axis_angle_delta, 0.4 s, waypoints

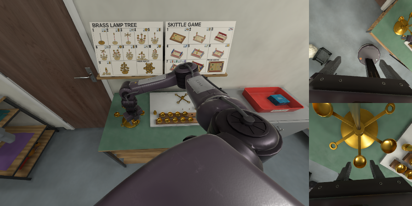R 485 -171 116, 1 0 -100, 0 -100 0, 52. L 416 233 502, 0 0 -100, 0 -100 0, 110. Base. Head -39 50. Camera 117 -48 751, 50 -40 -77, -62 -78 0

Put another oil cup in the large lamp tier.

right position: -4.4 -7.5 0.9; rotation: -0.17 -0.44 -0.88 8.5
left position: -0.1 -0.1 0.0; rotation: 0.60 -0.80 -0.02 0.1
base: 0.0 0.0 0.0
